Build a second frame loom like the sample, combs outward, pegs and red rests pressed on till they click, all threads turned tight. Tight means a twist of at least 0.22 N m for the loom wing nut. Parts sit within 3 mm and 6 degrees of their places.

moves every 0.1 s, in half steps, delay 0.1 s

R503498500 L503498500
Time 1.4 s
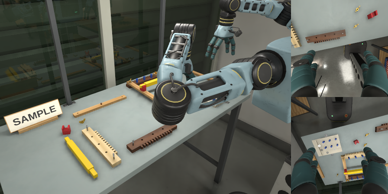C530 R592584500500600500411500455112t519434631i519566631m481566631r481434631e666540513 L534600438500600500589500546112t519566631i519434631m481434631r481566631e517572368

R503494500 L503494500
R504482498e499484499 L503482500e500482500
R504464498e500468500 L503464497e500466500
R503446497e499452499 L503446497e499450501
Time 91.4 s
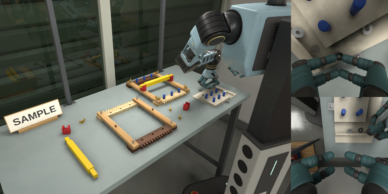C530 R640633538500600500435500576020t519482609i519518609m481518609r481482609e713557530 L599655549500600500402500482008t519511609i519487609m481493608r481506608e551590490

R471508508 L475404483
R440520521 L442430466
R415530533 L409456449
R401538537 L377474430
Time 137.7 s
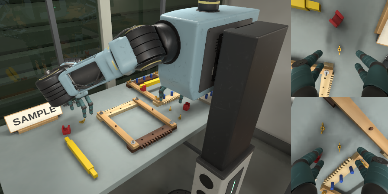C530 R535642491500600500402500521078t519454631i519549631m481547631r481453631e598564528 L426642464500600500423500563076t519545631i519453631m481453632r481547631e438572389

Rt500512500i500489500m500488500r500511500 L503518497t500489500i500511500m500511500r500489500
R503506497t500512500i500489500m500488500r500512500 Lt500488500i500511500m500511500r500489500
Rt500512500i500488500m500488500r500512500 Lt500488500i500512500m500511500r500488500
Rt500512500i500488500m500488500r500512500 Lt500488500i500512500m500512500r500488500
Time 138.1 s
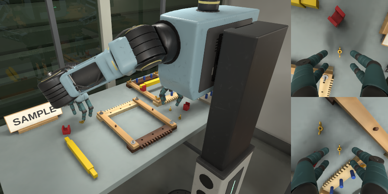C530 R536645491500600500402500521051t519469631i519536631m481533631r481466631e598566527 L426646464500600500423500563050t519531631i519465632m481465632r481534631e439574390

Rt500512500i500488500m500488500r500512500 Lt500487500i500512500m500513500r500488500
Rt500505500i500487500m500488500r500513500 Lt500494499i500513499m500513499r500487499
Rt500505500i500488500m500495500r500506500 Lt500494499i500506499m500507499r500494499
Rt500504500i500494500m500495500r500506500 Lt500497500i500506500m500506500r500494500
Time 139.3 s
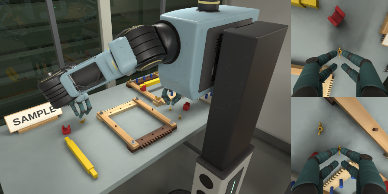C530 R535645491500600500402500521008t519487630i519511629m481512629r481488630e598566527 L426646464500600500423500563008t519512630i519488630m481488630r481512630e439574390

R501518501499500499500 L500516497t500504501m500495502
R501534501 L500532497
R503546500500498500500 L500544497
R503546500 L501544499
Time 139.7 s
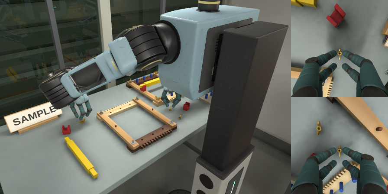C530 R535650491501600500402501521014t519485631i519515631m481515631r481485631e597568527 L425650463500600500423500563014t519515631i519485631m481485631r481515631e440575391

R501536499 L503536497
R501520499
R501508499
L501500499
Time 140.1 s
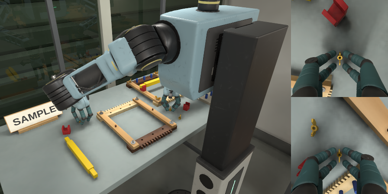C530 R535655491500600500402500520014t519485631i519515631m481515631r481485631e596570526 L426655463500600500423500563014t519515631i519485631m481485631r481515631e441577392

Rt500504500i500496500m500495500r500505500 Lt500496500i500504500m500505500r500496500
hold
Rt500504500i500496500r500505500 Lt500496500i500504500m500505500r500496500
Rt500504500i500496500m500495500r500505500 Lt500495500i500504500m500505500r500496500
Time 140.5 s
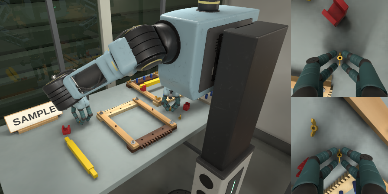C530 R535655491500600500402500520008t519488631i519512631m481511631r481488631e596570526 L426655463500600500423500563008t519512631i519488631m481488631r481512631e441577392

Rt500504500i500496500m500495500r500505500 Li500504500m500505500r500496500
Rt500504500i500496500m500495500r500505500 Lt500495500i500504500m500505500r500496500
Rt500504500i500496500m500496500r500504500 Lt500495500i500504500m500504500r500496500
Rt500502499i500496498m500496498r500505498 Lt500501500i500499500r500496500
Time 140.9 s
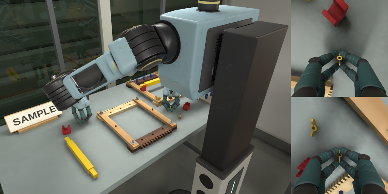C530 R535655491500600500402500520001t519492631i519509631m481507631r481493632e596570526 L426655463500600500423500563001t519508631i519491631m481493631r481508631e441577392

Rt500507496i500488494m500488494r500513493 Lt500497499i500505498m500505498r500496499
Rt500512493i500480489m500480488r500520488 Lt500491495i500514493m500513493r500489494
Rt500513493i500479488m500480488r500520488 Lt500489494i500517491m500516491r500486492
Lt500490495i500516492
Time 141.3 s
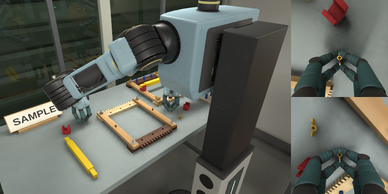C530 R535655491500600500402500520000t519494630i519507630m481505630r481496630e596570526 L426655463500600500423500563000t519506631i519492631m481496630r481506630e441577392

hold
R501492499 L501490499
R501476499r500519489 L501478499m500515492r500486492
R503452500 L501454499e487478496
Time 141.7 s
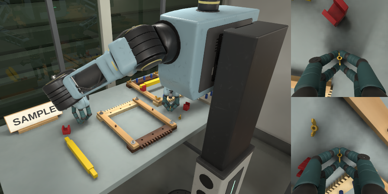C530 R535655491500600500402500520000t519494630i519507630m481505630r481496630e596570526 L426654463500600500423500563000t519506630i519492630m481497630r481506630e441577391

R501426499 L503428500t500490495i500517492m500515492r500485492
R492416503500504500500 L509416502500490500500t500489495m500515491
R473422508499510499500 L520422508500474500500i500518490m500517490r500483491
R444444519499522499500 L540444515499448499500t499487494i500520489m500518489r500482490
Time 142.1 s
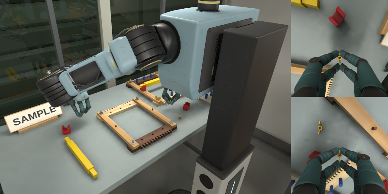C530 R535643491500600500402500521000t519494630i519507630m481505630r481496630e598565527 L426643464499600500421499561000t519506630i519492631m481497630r481506630e438573390

R409468531499536499500 L566470525499420499500t499487493i500521488m500519488r500481489
R380486542500550500500 L584492533499400499500
R359496547500562500500 L589504536500390500500
R355502549501566501500 L581512530501400499500
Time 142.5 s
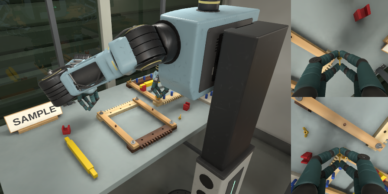C530 R516637498501600499411501546000t519494630i519507630m481505630r481495630e584565528 L439638469499600500401499511000t519506630i519492630m481497630r481506630e439575393

R360508546501562501500 L562522521501424499500
R383516536501550501500 L539522514501452499500
R413524526502536504500 L520514505500476500500
R447524516502522504500
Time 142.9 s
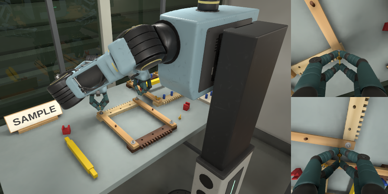C530 R496639504502600499428502570000t519494630i519507630m481505630r481495630e570567524 L446641472500600500403500477000t518506630i519492630m481497630r481505629e442578396

hold
hold
R501502501501500501500 L503498500
R503500500
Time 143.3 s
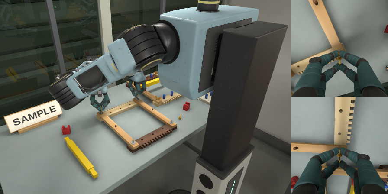C530 R491642506500600499433501575000t519494630i519507630m481505630r481495630e564569521 L447642472500600500403500475000t518506630i519492630m481497630r481506629e442579396

hold
hold
R503500500503500500500 L501502499
R501502501 L500504500
